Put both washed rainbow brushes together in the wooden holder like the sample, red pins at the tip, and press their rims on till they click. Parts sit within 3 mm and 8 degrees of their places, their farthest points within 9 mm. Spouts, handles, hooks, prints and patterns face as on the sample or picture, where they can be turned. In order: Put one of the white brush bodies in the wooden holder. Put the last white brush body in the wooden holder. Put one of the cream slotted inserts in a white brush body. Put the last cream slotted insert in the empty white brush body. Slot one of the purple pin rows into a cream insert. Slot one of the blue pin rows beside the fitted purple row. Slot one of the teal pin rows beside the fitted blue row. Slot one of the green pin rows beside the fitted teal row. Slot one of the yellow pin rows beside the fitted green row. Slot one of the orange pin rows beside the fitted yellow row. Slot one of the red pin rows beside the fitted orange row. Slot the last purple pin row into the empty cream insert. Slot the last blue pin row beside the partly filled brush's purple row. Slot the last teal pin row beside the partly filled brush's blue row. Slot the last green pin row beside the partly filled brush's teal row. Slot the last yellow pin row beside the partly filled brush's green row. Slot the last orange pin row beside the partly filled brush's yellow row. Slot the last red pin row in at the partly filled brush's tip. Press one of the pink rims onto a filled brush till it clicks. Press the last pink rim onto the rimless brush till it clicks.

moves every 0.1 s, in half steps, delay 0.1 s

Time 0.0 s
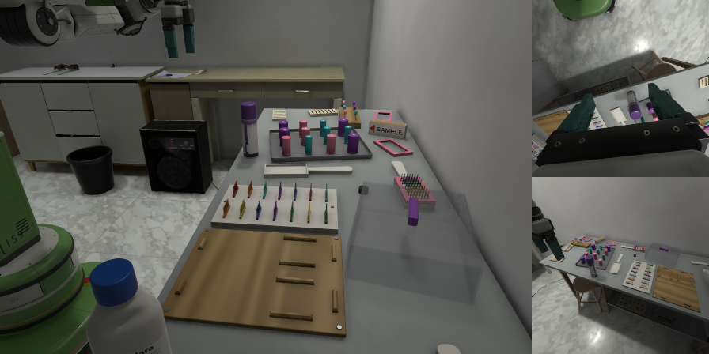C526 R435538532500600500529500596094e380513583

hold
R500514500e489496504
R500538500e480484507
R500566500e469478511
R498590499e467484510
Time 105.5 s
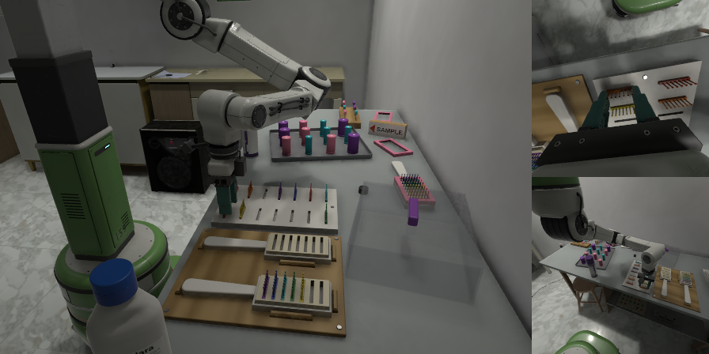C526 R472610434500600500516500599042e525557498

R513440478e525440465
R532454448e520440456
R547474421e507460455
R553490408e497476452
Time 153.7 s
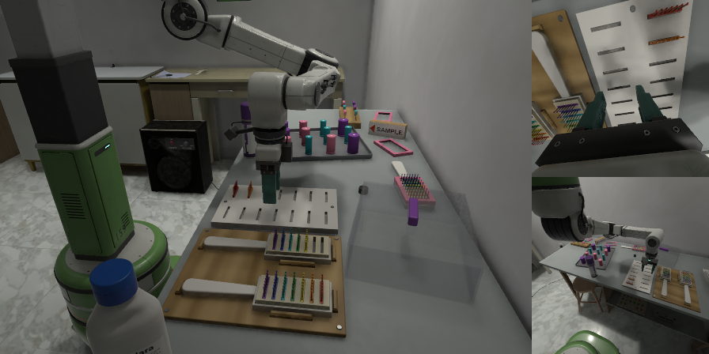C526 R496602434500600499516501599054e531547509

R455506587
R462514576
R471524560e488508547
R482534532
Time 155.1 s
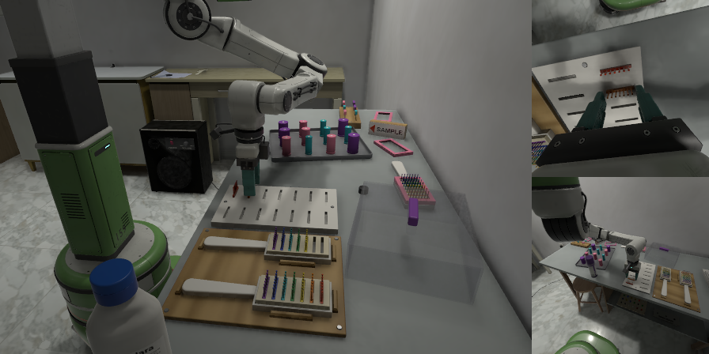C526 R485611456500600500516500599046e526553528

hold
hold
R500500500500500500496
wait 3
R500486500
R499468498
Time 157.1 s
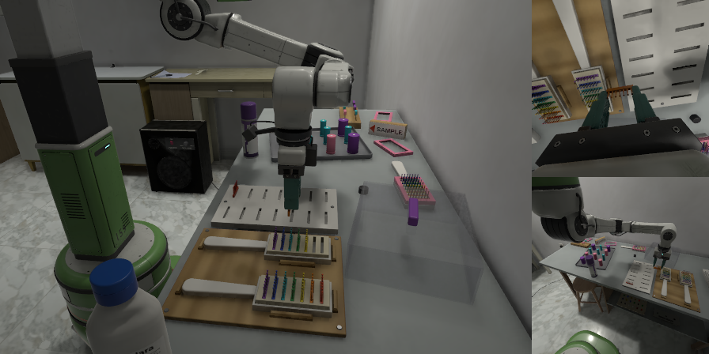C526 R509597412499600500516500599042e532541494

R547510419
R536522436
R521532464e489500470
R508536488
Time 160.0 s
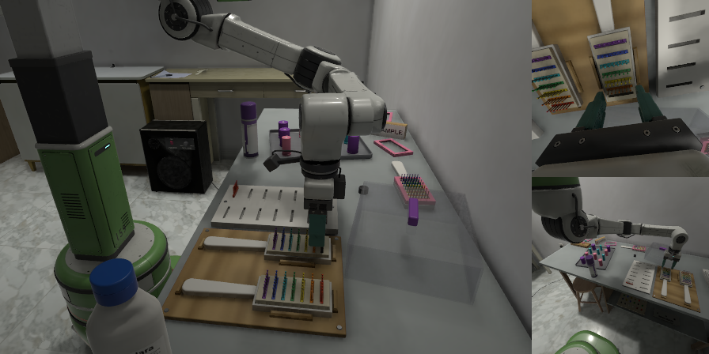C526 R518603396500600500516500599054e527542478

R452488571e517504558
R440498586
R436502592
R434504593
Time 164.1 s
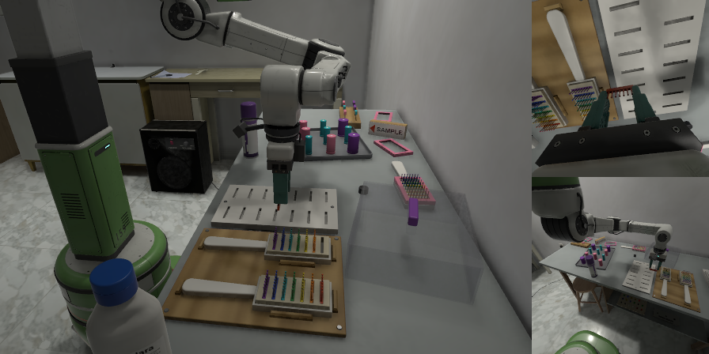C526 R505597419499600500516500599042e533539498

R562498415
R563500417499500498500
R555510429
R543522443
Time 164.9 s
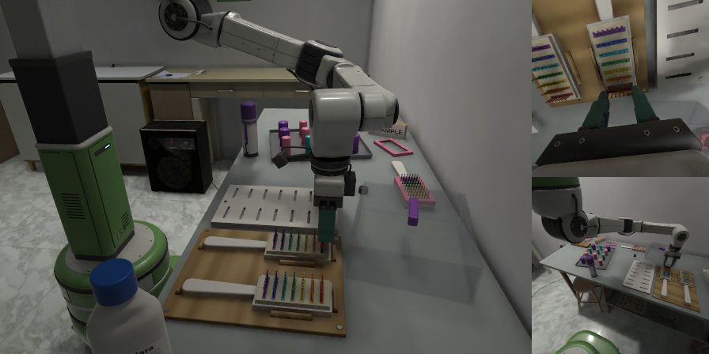C526 R522603395500600500516500599042e528538477

hold
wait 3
R501500502
hold
hold
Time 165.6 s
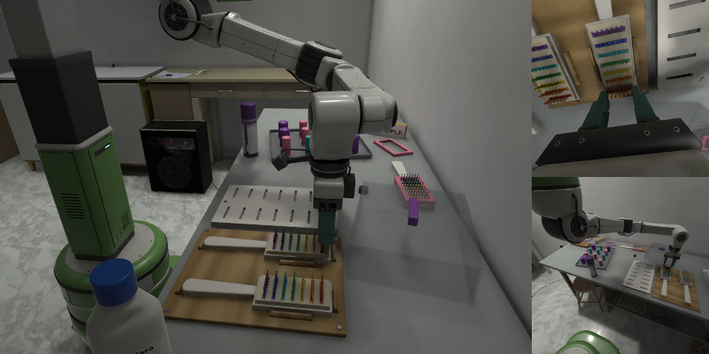C526 R522604395500600500516500599042e528539477

hold
R500502500
R500506500
R500508500
R500508500
hold
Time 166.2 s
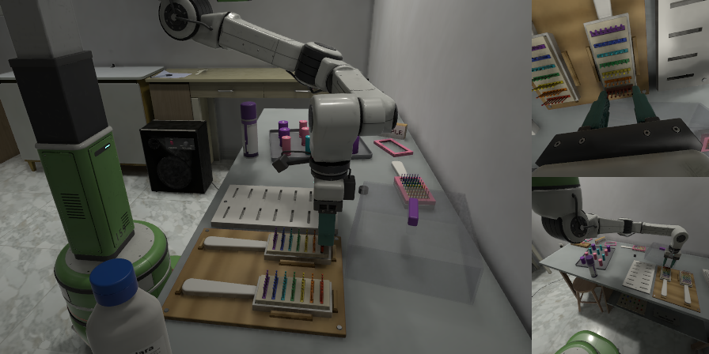C526 R522605395500600500516500599042e528539477

R498502501
hold
hold
hold
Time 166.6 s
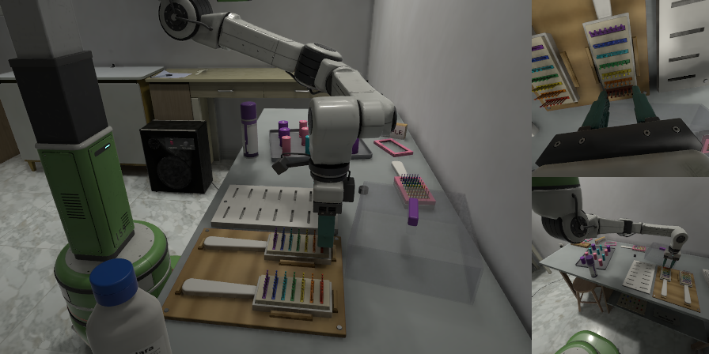C526 R522606395500600500516500599042e528540478

R500508500500500500512
R500516500
R500514500
hold
hold
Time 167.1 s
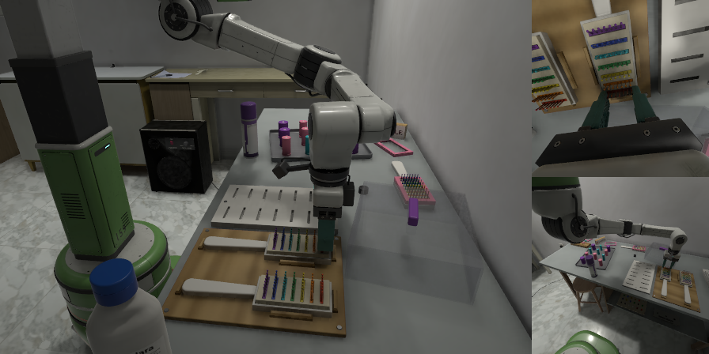C526 R522608395500600500516500599042e527541477

hold
hold
hold
R500482500
R501464504500500500529
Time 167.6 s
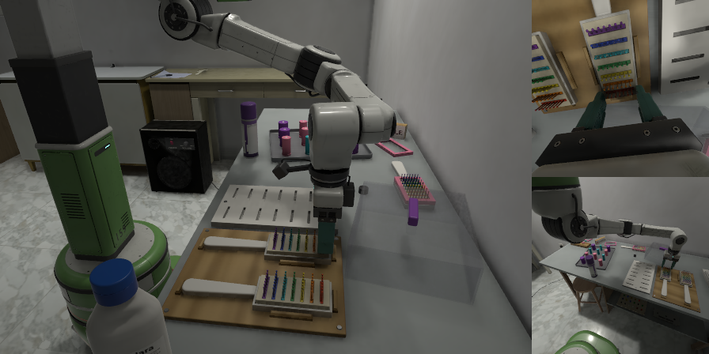C526 R522608395500600500516500599054e527541477

R512452521500504500500
R524448542500510500500
R535446560500516500500
R540446573500520500500e529468572
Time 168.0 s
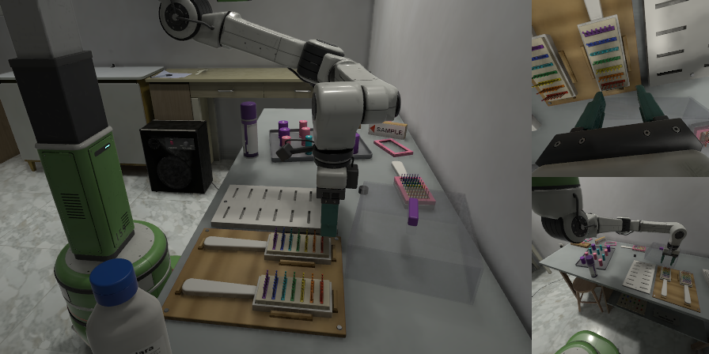C526 R525599400500600500519500598061e530537482

R544446580500520500500
R545452581502520499500
R546464583501520502500
R550474588501522502500
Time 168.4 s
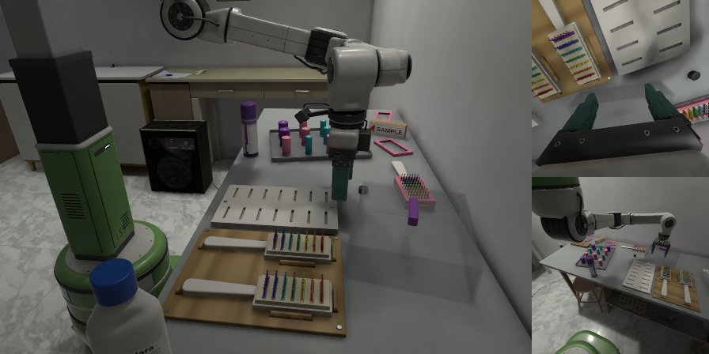C526 R534588416501600500533500594083e536531499

R551486592500522500500e505486588
R551494590502522499500e500488585
R551500590502522499500e495492583
R551500590500522500500e491496578
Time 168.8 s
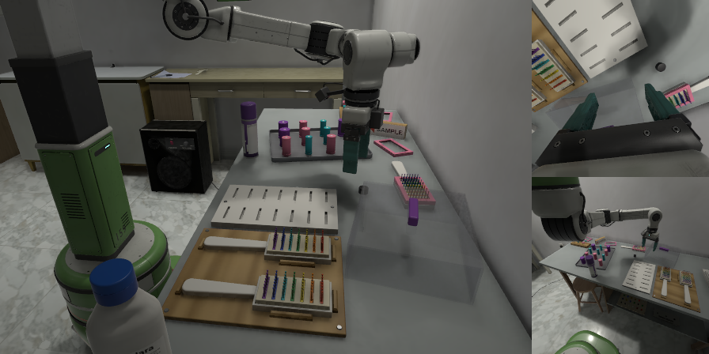C526 R545584435500600500548500588083e537529518

R551502592500522500500e487494580
R551504592500522500500e485494574
R551508592502522499500e483494568
R551510590502522499500e481496563
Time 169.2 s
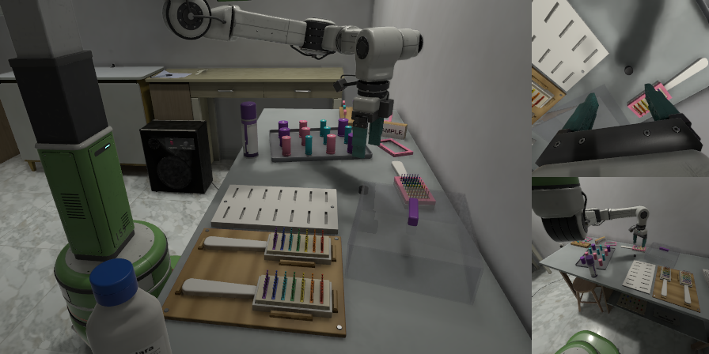C526 R556585455500600500562500578083e534528535

R551510590500524500500e478496561
R551510590500524500500
R551510592500522500500
R551512590500522500500
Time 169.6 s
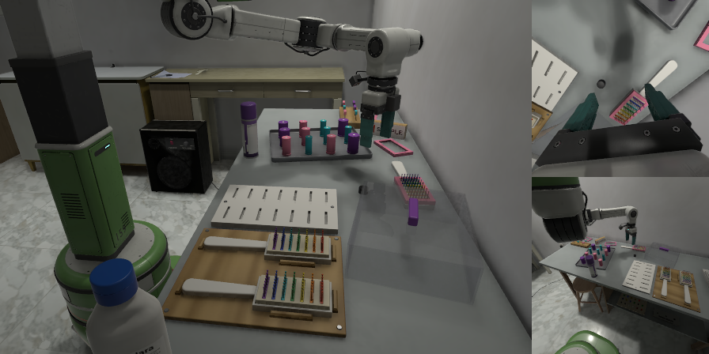C526 R567587475500600500575500567083e529527548

R551512590500522500500
R552510589502522499500e483490534
R551510590501522497500e484488532
R551510590499524498500
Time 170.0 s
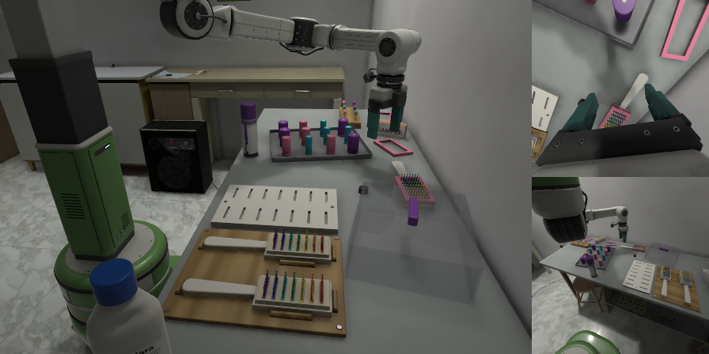C526 R578590494499600500584500553083e525527557

R551512590500524500500
R551512590502522499500
R550516588502522499500
R548526584500522500500e498502501
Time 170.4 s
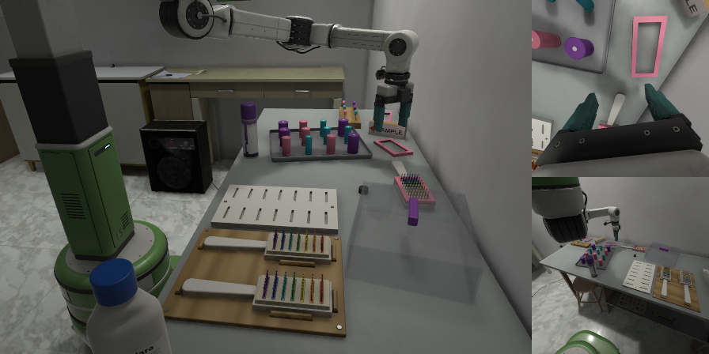C526 R589592513500600500592500538083e522527561

R539546571499518498500
R530562553501512497500
R518560532502508499500
R507546514
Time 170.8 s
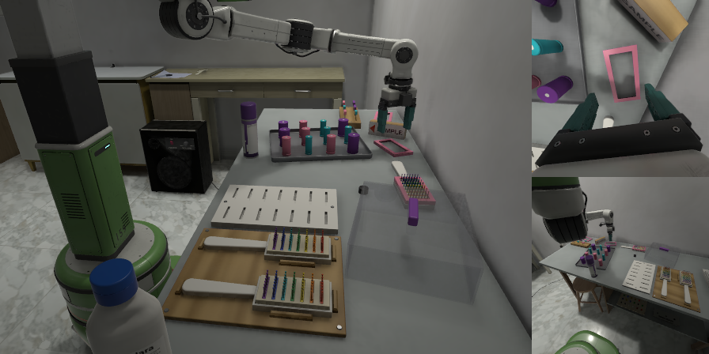C526 R598602529500600500597500526083e522531560

R502524506
hold
hold
hold
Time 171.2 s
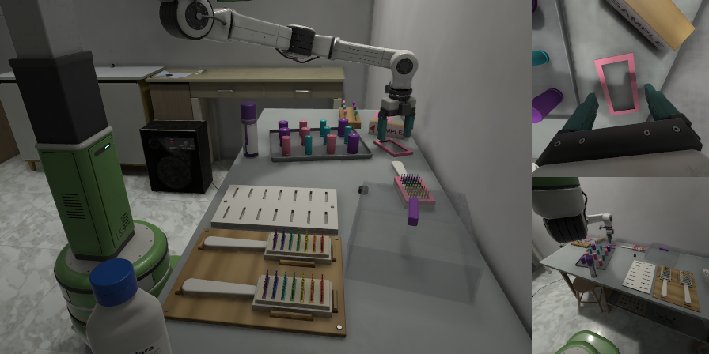C526 R599608531500600500597500524083e522534558

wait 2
R499514498
R500528500
R500536500
R500532500500500500479
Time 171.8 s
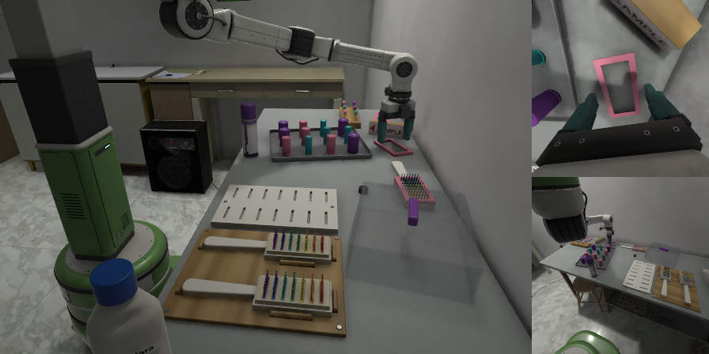C526 R599611531500600500597500524083e522535557

R499524498
R500512500
R500504500
hold
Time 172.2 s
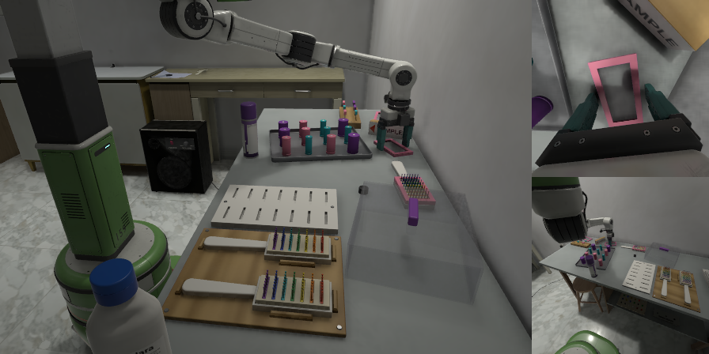C526 R599616531500600500597500524082e523538555

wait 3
R500500500500500500493
R500500500500500500504
hold
hold
R498486501
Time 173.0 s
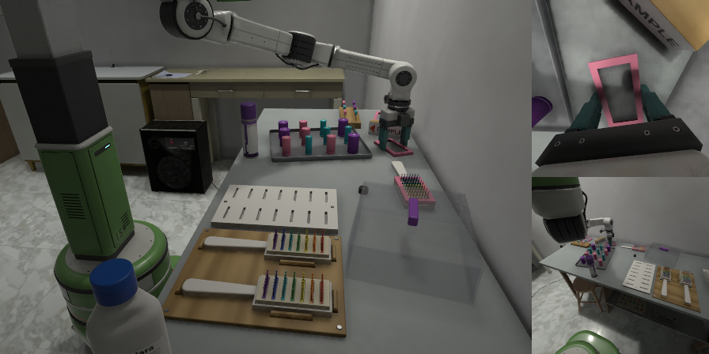C526 R599617531500600500597500524067e523538555

R497470499
R493446488500498500500e498470518
R486430473500496500500e498462522
R476420460500492500500e496458525
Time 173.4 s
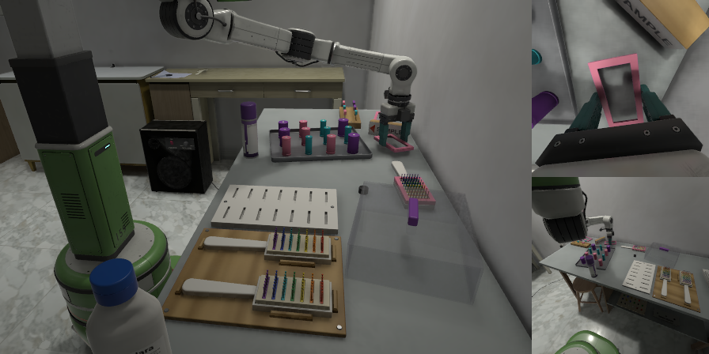C526 R598611530500600500597500525067e522535557

R467420446498488501500e499462520
R459434430498486501500
R452454417501484502500
R447472409501482502500
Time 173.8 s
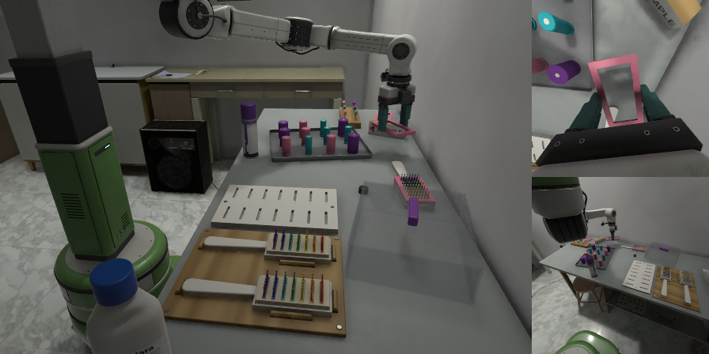C526 R592595518501600500595499533067e522527562

R446482405498482501500e512494485
R446486405498480501500
R447486404500480500500
R446486405501480502500
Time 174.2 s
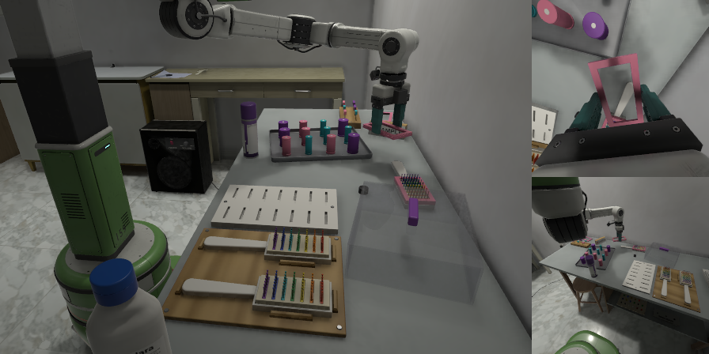C526 R580590499500600500589500545067e524526559

R446486405498482501500
R446486405498482501500e522502456
R446486405500480500500e525496448
R446486405500480500500e525498442
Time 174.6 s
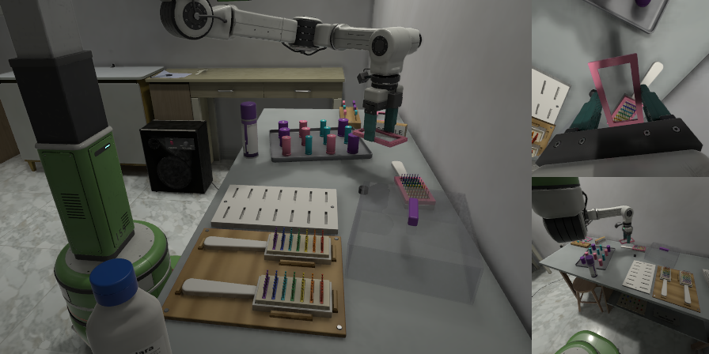C526 R569587478500600500582500557067e528527550

R446488405500480500500e524500438
R446490405501480502500e522500434
R446492405499482503500e520504428
R446494405498482501500e517506425
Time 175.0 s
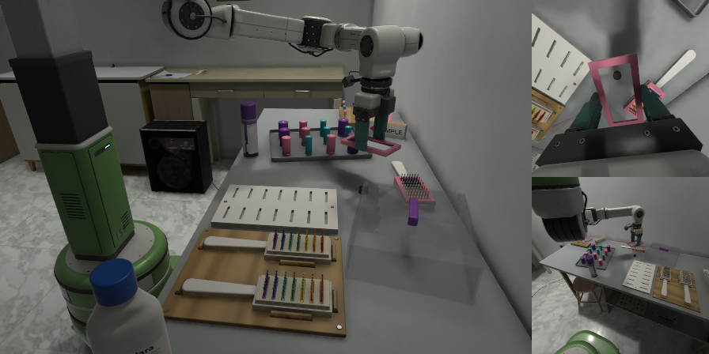C526 R557585458500600501572499569067e533527537

R446498405500480500500e514506418
R446500405500480500500e511504415
R446500405500480500500
R446498405500482500500
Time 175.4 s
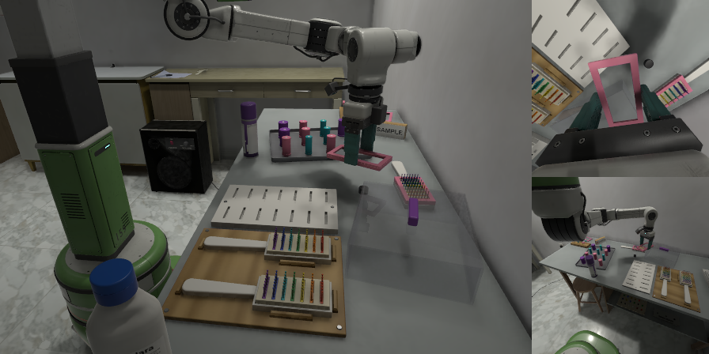C526 R545584437500600500562500579067e537528519

R446498405500482500500
R446498405497480499500e493500411
R446500405497480499500e488496411
R446500405500482500500e482498404
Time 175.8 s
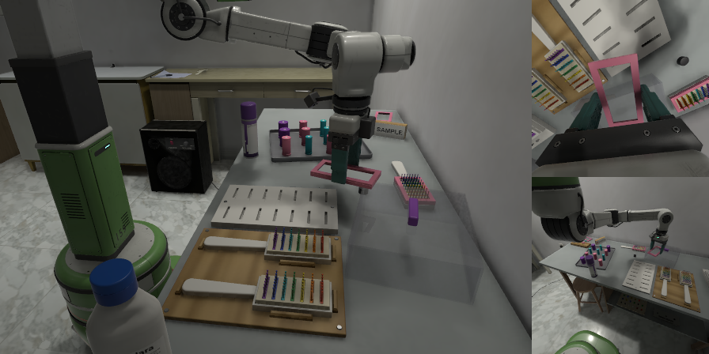C526 R534584417500600500550500587067e536529499

R446500405500482500500e475502405
R446500405500480500500e469500405
R446502405497480499500e464494404
R446512407497482499500
